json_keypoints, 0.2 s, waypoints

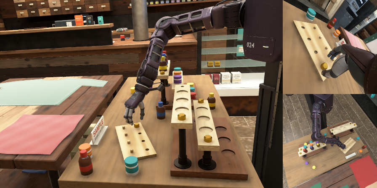R 499 -241 47, 0 1 -100, 95 30 0, 44, tips 12 11 104, 20 68 105, 6 68 105, -8 33 55, -18 33 50. Base. Camera 788 584 477, -34 -88 -34, -92 39 -7
{"arm": {"points": [498.9, -242.3, 166.7, 468.3, -251.2, 46.6, 529.4, -231.8, 46.7], "thumb": [12.3, 11.1, 104.3], "index": [19.7, 68.0, 105.4], "middle": [5.7, 67.7, 104.8], "ring": [-8.4, 33.4, 55.3], "little": [-18.0, 32.7, 49.8]}, "base": [0.0, 0.0, 0.000]}

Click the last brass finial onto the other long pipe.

{"arm": {"points": [498.4, -241.8, 161.1, 470.9, -250.2, 41.0, 526.9, -233.0, 41.2], "thumb": [12.3, 16.1, 104.3], "index": [19.7, 63.0, 105.4], "middle": [5.7, 62.7, 104.8], "ring": [-8.5, 33.5, 54.9], "little": [-17.5, 32.6, 49.0]}}
